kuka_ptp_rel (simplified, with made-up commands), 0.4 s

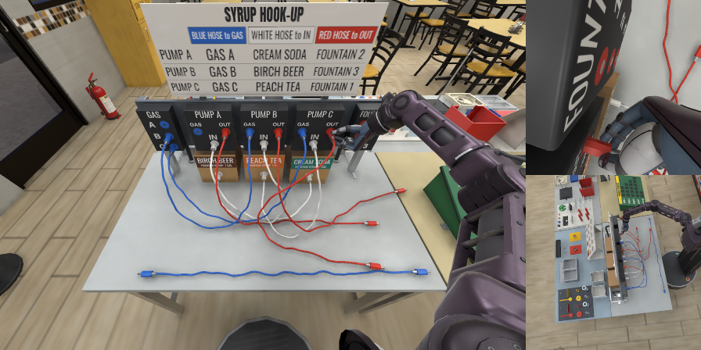R joints 71 59 -66 65 107 -70 125, 600 -317 266, 55 79 -29, -17 -24 -96, 9, tips 11 27 104, 21 48 106, 6 49 105, -8 36 47, -18 35 43. Torso joints 725. Base. Head -9 49. Camera 128 -16 663, 65 -10 -75, -15 -99 0

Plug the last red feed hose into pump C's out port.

PTP_REL {A1 0.00, A2 -0.04, A3 0.00, A4 -0.13, A5 0.01, A6 -0.03, A7 -0.09}
GRIP(10.9)
SET_thumb({thumb_x -5.2, thumb_y -32.9, thumb_z 15.1})
SET_index({index_x 4.6, index_y 20.2, index_z 8.3})
SET_middle({middle_x 2.5, middle_y 18.3, middle_z 9.2})
